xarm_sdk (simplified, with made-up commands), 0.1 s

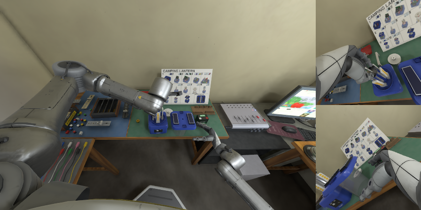R 519 -189 73, 29 94 -19, 95 -30 -1, 104, tips 9 -11 133, 25 111 135, 7 113 135, -11 113 132. L 563 71 228, 0 0 -100, -92 -39 0, 19, tips 16 -33 134, 25 -68 135, 6 -68 135, -11 -43 71. Base. Head 8 46. Camera 134 10 681, 69 10 -72, 14 -99 0
right.set_servo_cartesian([518.9, -188.6, 72.8, -177.8, -78.8, 70.3])
right.set_gripper_position(850)
right.move_thumb(8.7, -10.5, 132.9)
right.move_index(24.5, 111.4, 135.2)
right.move_middle(7.0, 112.6, 135.5)
right.move_ring(-10.8, 113.2, 131.5)
left.set_servo_cartesian([562.8, 70.9, 228.0, -179.9, 0.0, -67.3])
left.set_gripper_position(154)
left.move_thumb(15.8, -33.4, 133.7)
left.move_index(25.2, -68.5, 135.0)
left.move_middle(6.4, -68.2, 134.9)
left.move_ring(-10.6, -43.4, 71.1)
base.move(0.0, 0.0, 0.0)
head.move(7.9, 45.9)

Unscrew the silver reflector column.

right.set_servo_cartesian([519.1, -189.0, 72.5, -178.0, -78.7, 70.5])
right.set_gripper_position(848)
right.move_thumb(8.9, -10.6, 132.9)
right.move_index(24.5, 112.7, 135.0)
right.move_middle(6.9, 112.0, 135.4)
right.move_ring(-10.8, 113.4, 131.4)
left.set_servo_cartesian([565.0, 71.5, 229.8, -180.0, 0.2, -89.4])
left.move_thumb(15.8, -34.0, 133.8)
left.move_index(25.2, -68.6, 135.0)
left.move_middle(6.3, -68.3, 134.9)
left.move_ring(-10.6, -43.4, 71.2)
base.move(0.0, 0.1, 0.0)
